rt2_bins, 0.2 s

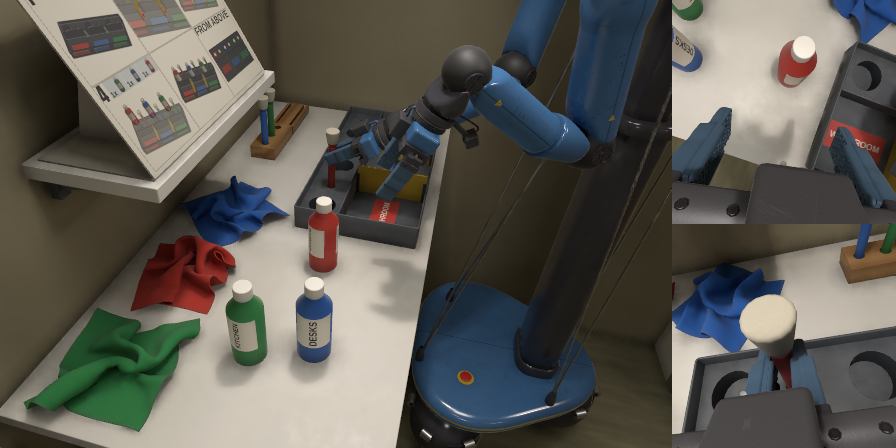R 512 110 125, 85 0 -53, 0 -100 0, 17. L 358 336 234, 46 8 -88, 17 -99 0, 94. Base. Camera 275 1080 704, 18 -77 -62, -97 -25 3

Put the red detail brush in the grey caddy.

0 128 128 121 126 129 128 255 128 128 128 128 128 128 0 128 128 128
